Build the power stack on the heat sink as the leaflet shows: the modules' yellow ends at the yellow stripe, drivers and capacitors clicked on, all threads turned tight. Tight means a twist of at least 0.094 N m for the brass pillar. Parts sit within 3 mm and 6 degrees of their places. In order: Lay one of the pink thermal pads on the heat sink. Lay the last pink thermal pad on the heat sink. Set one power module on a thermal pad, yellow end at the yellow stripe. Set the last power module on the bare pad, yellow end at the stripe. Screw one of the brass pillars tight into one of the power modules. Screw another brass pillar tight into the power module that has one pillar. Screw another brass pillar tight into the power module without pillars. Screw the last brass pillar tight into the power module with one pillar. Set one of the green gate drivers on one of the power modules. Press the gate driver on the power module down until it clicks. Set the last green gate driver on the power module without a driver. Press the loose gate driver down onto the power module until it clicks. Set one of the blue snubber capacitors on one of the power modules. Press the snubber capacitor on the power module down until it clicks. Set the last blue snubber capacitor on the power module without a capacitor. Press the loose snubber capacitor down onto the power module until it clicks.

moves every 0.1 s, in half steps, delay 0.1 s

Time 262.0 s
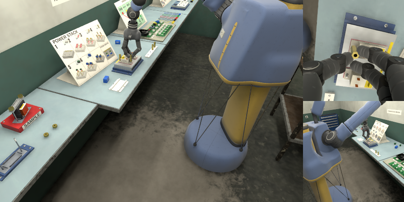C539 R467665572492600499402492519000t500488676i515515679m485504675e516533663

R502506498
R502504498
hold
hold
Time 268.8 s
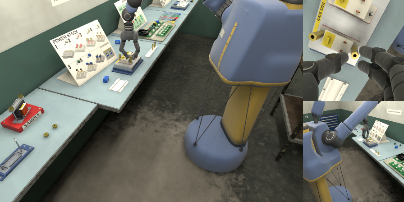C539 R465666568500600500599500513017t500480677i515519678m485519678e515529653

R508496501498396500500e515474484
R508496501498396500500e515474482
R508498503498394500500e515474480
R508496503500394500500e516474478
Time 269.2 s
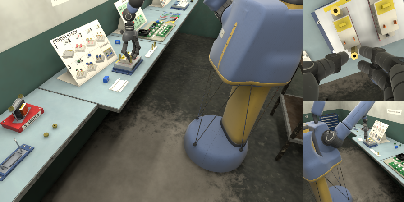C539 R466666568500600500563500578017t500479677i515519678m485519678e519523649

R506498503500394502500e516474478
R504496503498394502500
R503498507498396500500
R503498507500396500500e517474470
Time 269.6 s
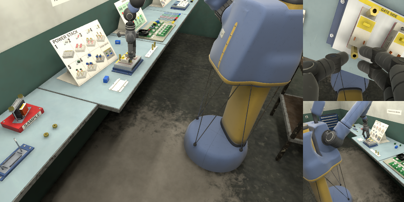C539 R467666569500600500492500600017t500479677i515519678m485519678e523517644

R501498504500398500500
R502496502500412500500e501496494
R500498502500436500500e484522526
R500500502500464500500
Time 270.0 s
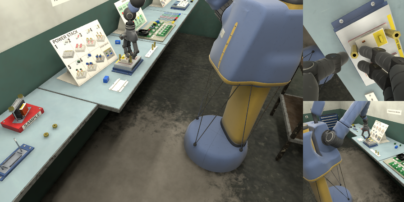C539 R467665571500600500432500573017t500479677i515519678m485519678e526512640

hold
hold
R505496497
hold
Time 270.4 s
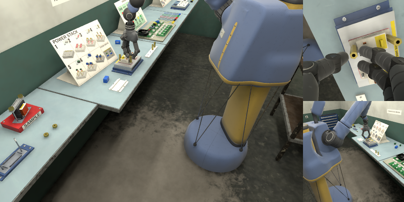C539 R467666571500600500424500565017t500479677i515519678m485519678e524514642

hold
hold
R502498500
hold
hold
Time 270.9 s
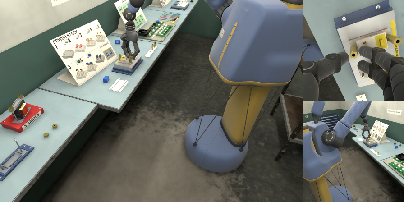C539 R467666571500600500424500566017t500479677i515519678m485519678e524514643

hold
R503498496500504500500t500505500i500496500m500495500e488518514
R503498496500506500500e484524522
R502498498500508500500t500505500i500496500m500495500e484526524
R502496498500508500500t500505500i500496500m500495500e485524520
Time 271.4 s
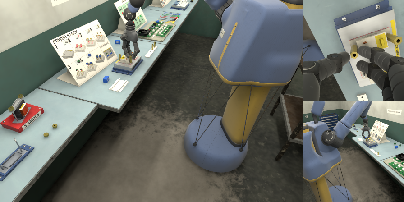C539 R467666571500600500426500567011t500483677i515517678m485516678e523516645

R502496498500510500500t500505500i500496500m500495500e485524520
R502498498500510500500t500500499i500495500m500495500e485524518
R502498498502514500500i500500499m500495500e488520512
R502498498502516500500t500509496i500495498m500496498
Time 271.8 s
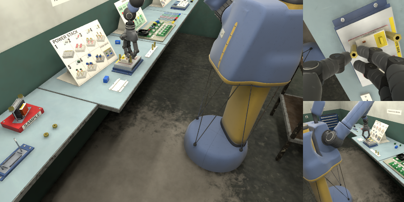C539 R467666571500600500431500572004t500485677i515514679m485510678e521520649

R503498496500520500500t500516494i500491496m500493496
R503496496500530500500t500511497i500494498m500497498
R501496496500558502500t500511496i500491497m500498499
R501496494502586502500t500513495i500489496m500497499e484526514
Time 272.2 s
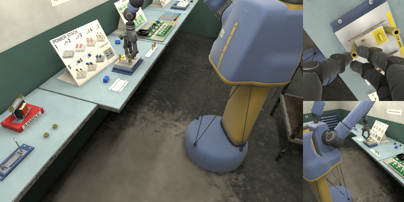C539 R467666571500600500443500582000t500487676i515514678m485504675e520522651

R501498492502600500500t500515493i500487495m500496498
R499496492500604500500t500517492i500486494m500495497e480532513
R499496494500604500500t500518491i500484493m500494497e481532515
R497496495500604500500
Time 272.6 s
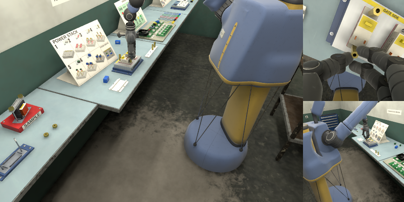C539 R467666569500600500505500600000t500488676i515514678m485502674e517528654

R495496493502604500500m500496498
R495496495502606500500e482532511
R494496497502606500500
R496496499500606500500
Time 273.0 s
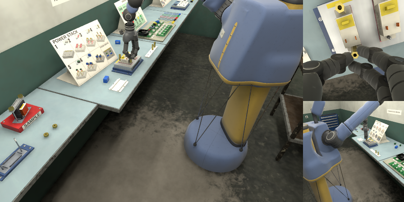C539 R466666568500600500572500570000t500489676i515514678m485501674e513534657

R496496499500604500500e486532514
R496496501502604500500
R496496501502604500500
R496496501502604500500e488532514
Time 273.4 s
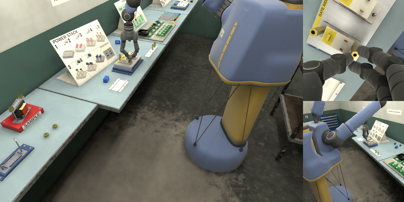C539 R465666568501600500600499502000t500489676i515514678m485501674e510540660

R497496504502604500500
R497496504502604500500t500516492i500482492e490528513
R499496504502604500500
R501496504502602500500e492528515
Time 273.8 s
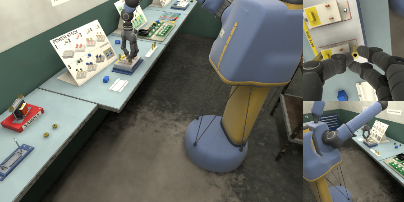C539 R464666569501600500575499433000t500489676i515515678m485501674e508546663

R501496504500602500500
R501496504500604500500e494526515
R503496505502604500500
R506496503502604500500
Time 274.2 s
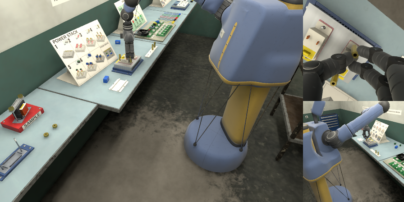C539 R463666570501600499510499401000t500489676i515515678m485501674e507552666

R506496503502602500500e494526515
R506496503500600500500
R506496501500600500500e494522509
R506496499502598500500
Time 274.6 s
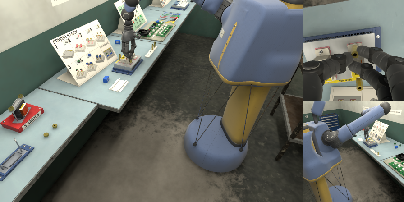C539 R464666571500600500448500415000t500489676i515514678m485501674e506556669

R506496499502590500500e498506502
R505496497500570500500e509476497
R505496497500548500500e511464492
hold
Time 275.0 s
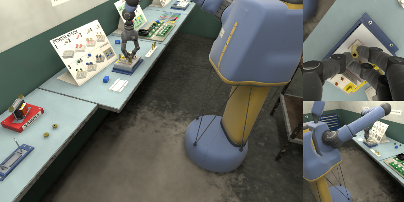C539 R465666572500600500405500470000t500489676i515514678m485501674e506556670

R500496498500506500500
hold
hold
R502498498500500500500
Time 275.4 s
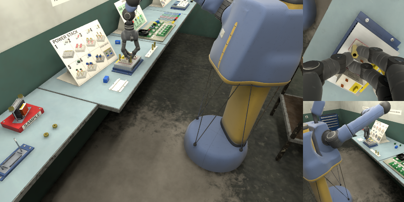C539 R465666572500600500402500480000t500489676i515514678m485501674e507554669

hold
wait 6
R500496498500498500500t500512495i500486495e501494496
R500494498500494500500t500504498i500495498m500499499e505482493
R501494496500490502500t500499500i500501500m500501500e508476489
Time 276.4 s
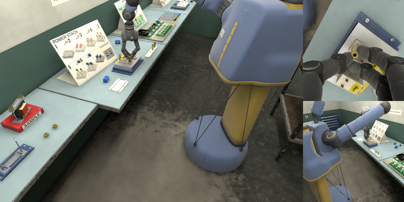C539 R465666572500600499402500480000t500489676i515514678m485501674e507553669

R500494498502488502500t500498500i500502500m500503501
R500494498500476500500t500498500i500503500m500504501e505484493
R498496498500462500500t500497499i500504499m500505500
R498496498500436500500t500494500i500505500m500511502
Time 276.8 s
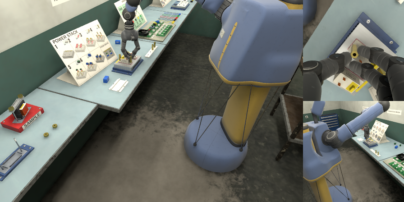C539 R465666572500600500404500472001t500486677i515516678m485502674e509548667

R497496495500414500500t500494500i500502500m500512503e504484488
R497496495500404500500t500496500m500510503
R499496494500406500500t500499500i500499500m500506502e499494492
R499498494500410500500m500504501
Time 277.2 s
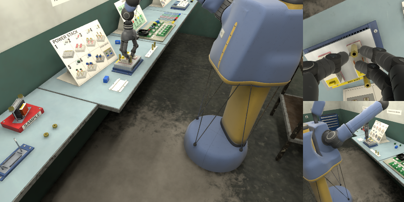C539 R464665571500600500436500423016t500479677i515520678m485515677e510544664

R499498494500406500500e502488488
R499498492500400500500
R501496492500398500500e507476481
R504496490498396500500e509474481
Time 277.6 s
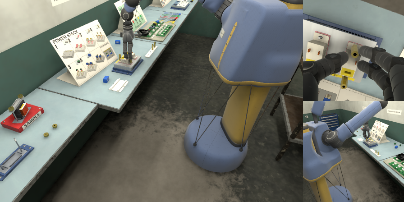C539 R463666570500600500498500400017t500479677i515519678m485519678e510541662

R505498493498396500500e509474481
R505498495500396502500e509474481
R505498493500396502500
R507496493500396500500e510474477
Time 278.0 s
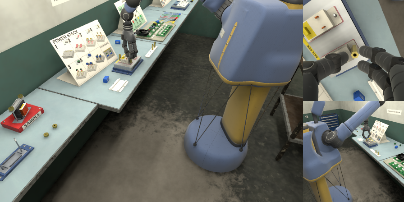C539 R464666569500600500568500426017t500479676i515519678m485519678e513535657

R507496495500394500500e512472478
R509496497500394500500
R509496495498394500500e513474480
R509498497498394500500e516472478
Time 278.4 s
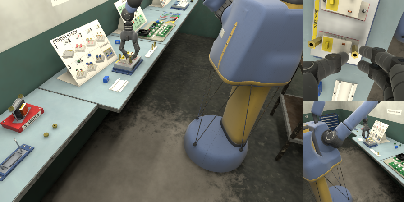C539 R465665568500600501600500493017t500479677i515519678m485519678e515529653

R508498499500396502500e516472478
R510498502500394500500e514472478
R508496503500396500500e515474480
R506496503498394500500e516474478
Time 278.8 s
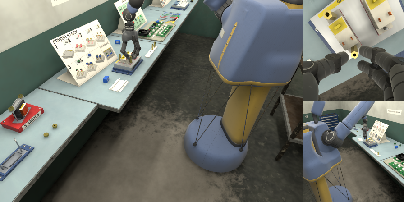C539 R466666568500600500577500564017t500479677i515519678m485519678e519522648

R506498503498394500500
R505496505500394500500
R505498505500396500500e516476474
R503496505498396500500
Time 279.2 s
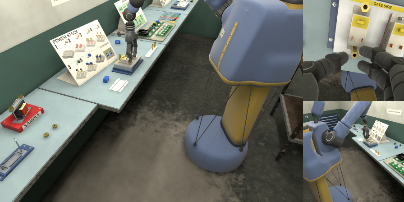C539 R467666569500600500511500599017t500479677i515519678m485519678e523516643

R501498504498400500500
R501498504500404502500e506488485
R501498504500418502500e495508507
R500498502500436500500e483526530
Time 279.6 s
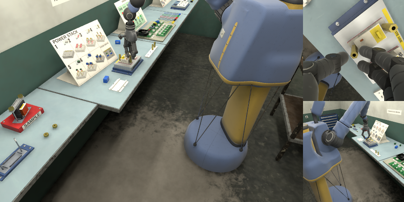C539 R467666571500600500442500582017t500479677i515519678m485519678e527511638

R500498502500462500500e482528527
R500498500500484500500
hold
hold
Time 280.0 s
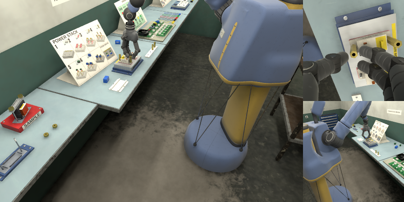C539 R466666572500600500420500560017t500479677i515519678m485519678e525514643

hold
hold
R502498498500504500500t500505500i500495500m500496500e491512509
R503498496500508500500e485520516
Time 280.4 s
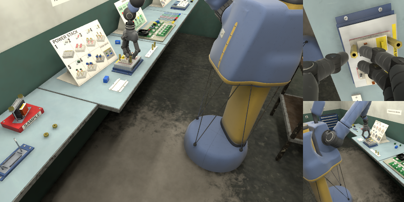C539 R466666571500600500420500560017t500480677i515519678m485519678e525514643

R503498496500508500500t500505500i500495500m500496500e485524520
R502498498500508500500t500505500i500495500m500495500e485524520
R502498498500510500500t500505500i500500501e485524520
R504498499500512500500t500499500i500501500m500495500e483524520
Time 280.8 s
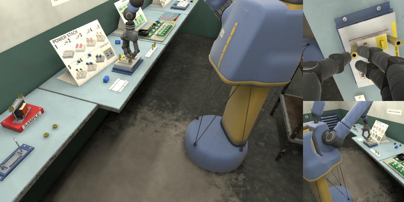C539 R466666571500600500424500565006t500485677i515514679m485513678e523518647

R504498499502514500500i500501499m500495500
R502498498502516500500m500495500
R503498496500520500500t500509497i500493498m500497498
R503498496500530500500t500516494i500488496m500493496
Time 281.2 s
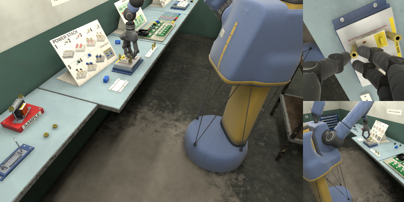C539 R467666571500600500431500572005t500484677i515515678m485508678e521520649

R503496494500558500500t500520491i500483494m500490494
R503496492502586500500
R501498494502602500500i500483493
R501496494500604500500e481534517
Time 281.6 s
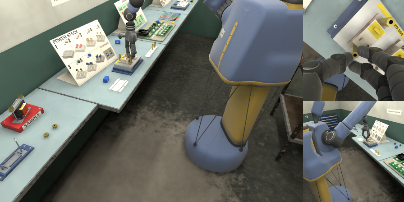C539 R467666570500600500471500596000t500489676i515514678m485501674e518524652

R499496494500606500500
R499496494500606500500
R497496493502606500500e482534513
R497496495502604500500
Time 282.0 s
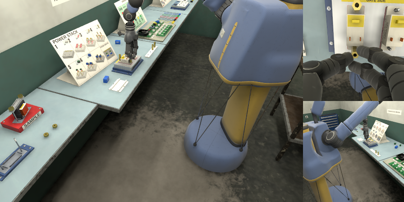C539 R467666569500600500537500593000t500489676i515514678m485501674e515531656

R497496495502604500500e484532512
R496496497500604500500
R496496497500606500500e486532514
R496496499500606500500
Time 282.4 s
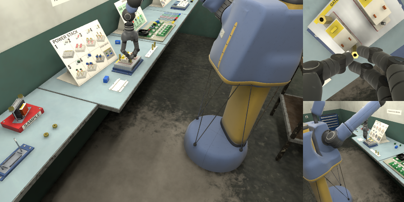C539 R465666568500600500594500534000t500489676i515514678m485501674e512537659

R496496499502604500500
R496496501502606500500e486530512
R498496502502606500500
R500496502502604500500e490528513
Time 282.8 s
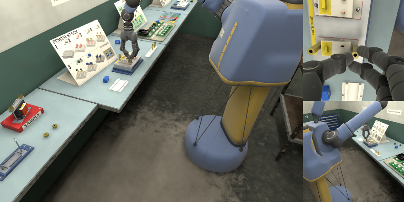C539 R464666569500600500591500459000t500489676i515515678m485501674e509543661

R499496504500604500500
R499496504500604500500e492528515
R501496504500602500500
R502496502502600500500t500516492i500482492
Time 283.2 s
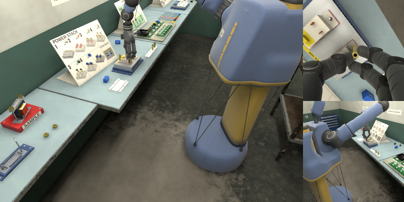C539 R463666570500600499539499408000t500489676i515515678m485501674e508549665

R504496503502600500500e492526511
R504496503502600500500
R504496503500600500500e494524511
R506496503500600500500
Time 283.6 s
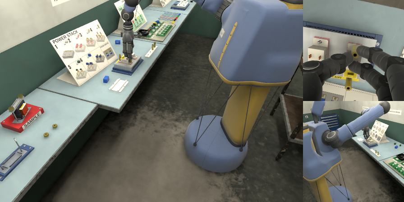C539 R464666571500600500477500403000t500489676i515514678m485501674e506554667

R506496501500600500500e494522509
R506496499502600500500
R506496499502596500500e497512504
R504496499500578500500e505488497
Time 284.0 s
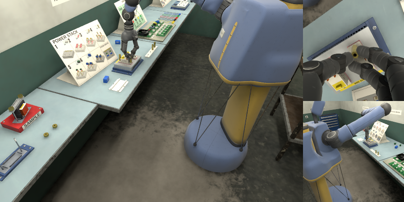C539 R465666572500600500414500450000t500489676i515514678m485501674e505558670

R504496499500554500500e511466492
R502496498500528500500
hold
hold
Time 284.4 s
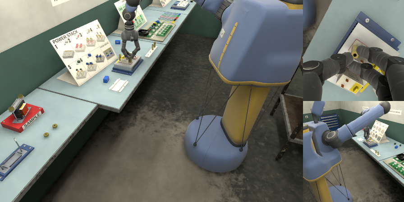C539 R465666572500600500402500481000t500489676i515514678m485501673e507554669

R500494498500496500500t500515493i500484493e503486494
R500494498500494500500t500507497i500493497m500498499e507476491
R500492498500490502500t500499500i500501500m500501500e508474487
R500492498500486502500t500498500i500502500m500502500e509476493
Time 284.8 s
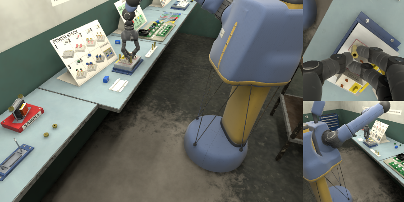C539 R465666572501600500402500479000t500488676i515515678m485501673e508551668

R498492498500476500500t500498500i500503500m500503500e506482491
R498494498500462500500t500497499i500503499m500505500e501490492
R498498498500436500500t500495499i500504500m500511502
R499498496500412500500t500495500i500502500m500512503e504482488
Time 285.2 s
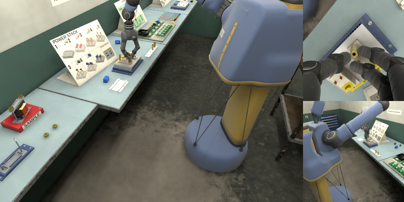C539 R465665572500600500407500463004t500484676i515517678m485504673e509547666

R499498496500404500500m500510504e502490488
R497496493500408502500m500507503
R499498494500410500500
R499496494500406500500
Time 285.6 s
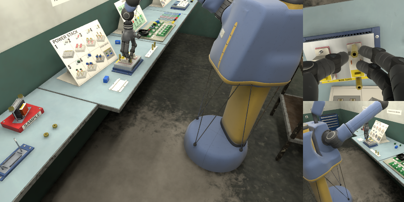C539 R464666571500600500455500410016t500480676i515519678m485517678e510544664

R499496492500402500500e506478485
R501496492500398500500m500501500e509472481
R504496490500396500500e507474479
R503498492500394500500e507478481
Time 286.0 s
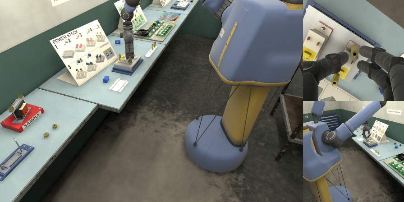C539 R463665570500600500525500403017t500480676i515519678m485518678e511539660

R505498493498394500500e509476481
R507498493498396500500e511474481
R507496493500396502500e511472480
R507496495500394502500e511474480
